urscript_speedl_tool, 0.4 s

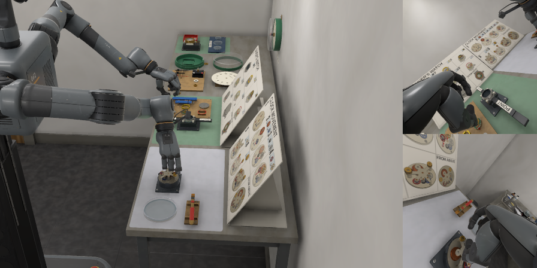R -91 1012 1325, 0 100 0, 19 0 -98, 11, tips 17 27 107, 26 66 109, 6 43 75, -13 40 66. L -114 977 1788, 34 93 -14, -86 37 35, 9, tips 17 -28 107, 26 -64 109, 6 -43 74, -13 -40 66. Base. Camera 1092, 0 55 84, 100 -1 0

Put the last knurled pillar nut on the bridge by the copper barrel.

speedl(in_tool([-0.007, 0.014, -0.020, -0.03, 0.00, -0.20]), a=5) # right
rq_move(225) # right
set_thumb([0.000, 0.000, 0.000]) # right
set_index([0.000, 0.000, 0.000]) # right
set_middle([0.000, 0.000, 0.000]) # right
set_ring([0.000, 0.000, 0.000]) # right
speedl(in_tool([0.002, -0.011, -0.025, -0.09, -0.02, -0.09]), a=5) # left
rq_move(228) # left
set_thumb([0.000, 0.003, 0.000]) # left
set_index([0.001, -0.004, 0.000]) # left
set_middle([0.000, 0.000, 0.000]) # left
set_ring([0.000, 0.000, 0.000]) # left
set_base([0.000, 0.000, 0.000])
